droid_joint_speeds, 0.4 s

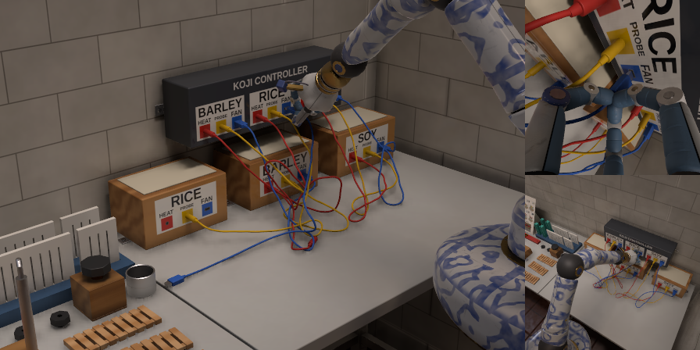R joints -11 35 -17 98 -12 0 71, 728 -48 1001, 74 -14 -66, 31 -80 52, 0, tips 0 -7 134, 5 5 131, -8 8 134. Torso joints 535. Base. Camera -500 1107 1548, 70 -60 -38, -65 -76 -1

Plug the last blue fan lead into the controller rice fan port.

[-0.01, 0.01, 0.00, -0.07, 0.00, 0.17, 0.00, 1.00, 0.000, 0.000, 0.000, -0.003, -0.002, -0.001, 0.003, -0.002, -0.001, 0.000, 0.000, 0.000, 0.000]
